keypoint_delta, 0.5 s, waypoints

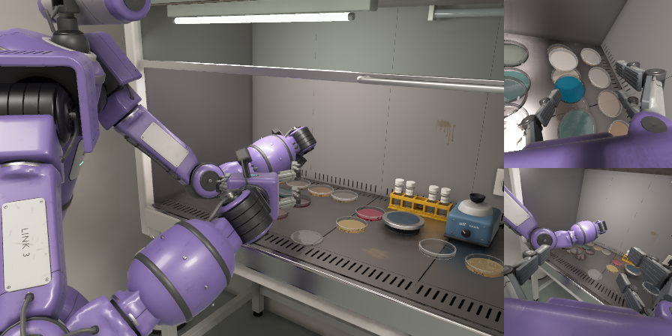R 19 298 876, 13 7 99, 99 -3 -12, 128. L 87 449 1477, -27 54 80, 64 -53 56, 106. Camera 566, 0 30 95, 100 0 0

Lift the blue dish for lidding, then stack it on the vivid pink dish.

R500500500495500501504500500 L529517522429550477447487423
